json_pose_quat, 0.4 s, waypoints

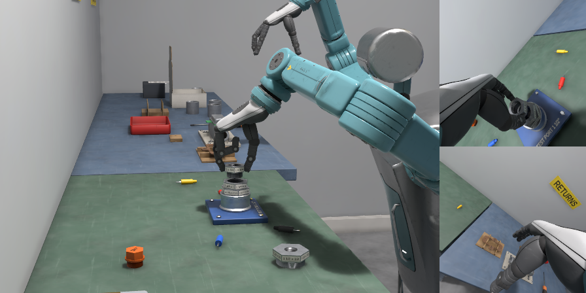R 453 -360 307, 0 0 -100, 100 0 0, 96, tips 15 -12 123, 21 106 124, 4 106 125. L 559 188 104, 0 0 -100, -100 0 0, 21, tips 15 -21 124, 15 -70 125, 7 -45 65. Base. Camera 532 1425 397, 4 -98 -20, -100 -5 0
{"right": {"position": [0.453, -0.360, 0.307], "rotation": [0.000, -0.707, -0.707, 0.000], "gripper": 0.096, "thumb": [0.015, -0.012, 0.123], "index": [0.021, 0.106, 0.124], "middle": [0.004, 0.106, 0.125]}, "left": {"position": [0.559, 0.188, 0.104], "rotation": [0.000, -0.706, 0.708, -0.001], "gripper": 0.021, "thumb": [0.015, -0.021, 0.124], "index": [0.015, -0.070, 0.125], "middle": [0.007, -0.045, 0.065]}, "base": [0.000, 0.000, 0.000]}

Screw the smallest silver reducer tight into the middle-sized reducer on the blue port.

{"right": {"position": [0.452, -0.360, 0.307]}, "left": {"position": [0.557, 0.188, 0.096], "rotation": [0.000, -0.705, 0.709, -0.001], "gripper": 0.006, "thumb": [0.016, -0.031, 0.123], "index": [0.016, -0.059, 0.123], "middle": [0.007, -0.045, 0.064]}}
